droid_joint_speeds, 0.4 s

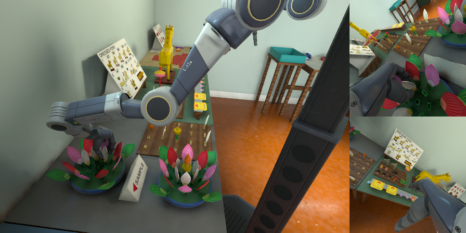R joints 0 105 99 110 -74 -103 -133, 362 -400 401, 0 0 -100, 91 42 0, 96, tips 15 -12 123, 21 106 124, 4 106 125, -13 107 122, -28 104 102. L joints 52 41 -26 34 49 -89 -120, 428 427 77, -2 3 -100, -22 97 3, 20, tips 15 -29 125, 24 -64 125, 6 -64 126, -10 -41 65, -21 -39 59. Torso joints 707. Base. Camera -132 666 604, 57 -63 -53, -72 -69 5

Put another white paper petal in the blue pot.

[0.00, 0.00, 0.00, 0.00, 0.00, 0.00, 0.00, 0.00, 0.000, 0.000, 0.000, 0.000, 0.000, 0.000, 0.000, 0.000, 0.000, 0.000, 0.000, 0.000, 0.000, 0.000, 0.000, 0.12, -0.09, -0.07, 0.59, 0.05, -0.32, 0.37, 0.80, 0.000, 0.000, 0.000, 0.000, 0.000, 0.000, 0.000, 0.000, 0.000, 0.000, 0.000, 0.000, 0.000, 0.000, 0.000, -0.001, 0.000, 0.000, 0.000]
